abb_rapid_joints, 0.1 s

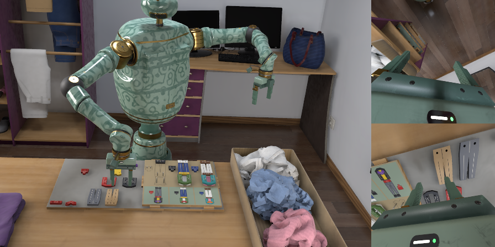R joints 59 75 -78 89 103 -79 -101, 405 -498 76, 0 -1 -100, -67 -75 1, 55. L joints 107 61 -108 105 124 -98 73, 456 326 239, 0 0 -100, 0 100 0, 110. Torso joints 381. Base. Camera 1563 -1374 1042, -62 65 -43, 71 71 6
T_ROB_R: MoveAbsJ [59.4,74.9,-78.5,88.6,103.3,-79.2,-101.1], vmax, fine, tool0;
T_ROB_R: g_MoveTo 55.2;
T_ROB_L: MoveAbsJ [106.7,60.5,-107.6,104.6,123.5,-97.7,72.8], vmax, fine, tool0;
T_ROB_L: g_MoveTo 110.0;
Set_torso [381.0];
Set_base [0.0,0.0,0.0];

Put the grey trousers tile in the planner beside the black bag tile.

T_ROB_R: MoveAbsJ [56.3,79.1,-77.5,83.1,106.4,-75.8,-112.1], vmax, fine, tool0;
Set_base [-0.1,-0.1,0.0];
